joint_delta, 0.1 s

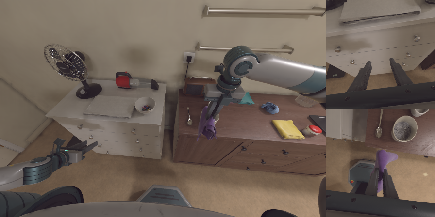R joints 89 44 -77 129 97 -100 86, 460 -181 381, 0 1 -100, 0 -100 -1, 12. L joints 92 102 -147 138 -15 -41 91, 371 468 157, 70 0 -71, 0 -100 0, 55. Torso joints 751. Base. Head 5 48. Camera 132 9 783, 67 6 -74, 9 -100 0

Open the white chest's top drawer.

R499501501500500501499497 L500499500501500499500500 B494560500
